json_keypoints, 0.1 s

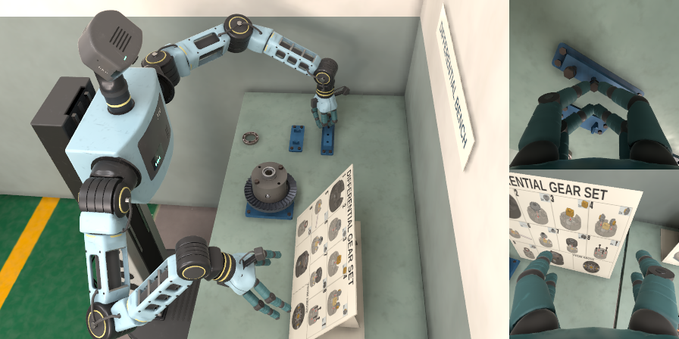R 469 -339 260, 69 19 -70, 27 -96 0, 112, tips 18 -66 131, 19 65 131, -19 65 132, -19 -66 131. L 546 399 59, 0 0 -100, 51 -86 0, 7, tips 18 11 130, 19 -12 131, -19 -5 128, -19 6 128. Base. Camera 576 -836 1223, -16 64 -75, 99 14 -8
{"right": {"points": [386.6, -361.7, 344.4, 451.6, -275.6, 260.0, 486.5, -402.6, 260.2], "thumb": [18.5, -65.5, 131.2], "index": [18.6, 65.5, 131.0], "middle": [-18.6, 65.3, 131.6], "ring": [-18.6, -65.8, 131.2]}, "left": {"points": [545.5, 399.2, 178.8, 552.5, 387.7, 58.8, 538.7, 410.8, 58.8], "thumb": [18.1, 11.4, 130.2], "index": [18.6, -11.7, 130.7], "middle": [-18.6, -5.4, 127.8], "ring": [-18.6, 5.5, 127.9]}, "base": [0.0, 0.0, 0.000]}

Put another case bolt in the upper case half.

{"right": {"points": [386.6, -361.9, 344.3, 451.6, -276.0, 260.0, 486.4, -402.5, 260.1], "thumb": [18.4, -65.7, 131.2], "index": [18.6, 65.2, 130.9], "middle": [-18.6, 65.2, 131.5], "ring": [-18.6, -65.6, 131.2]}, "left": {"points": [545.6, 399.4, 184.0, 550.9, 390.8, 64.0, 540.6, 408.0, 64.0], "thumb": [18.1, -2.6, 123.8], "index": [18.6, 12.0, 117.9], "middle": [-18.6, 9.4, 119.5], "ring": [-18.6, -9.3, 119.6]}, "base": [-0.1, 0.2, 0.001]}
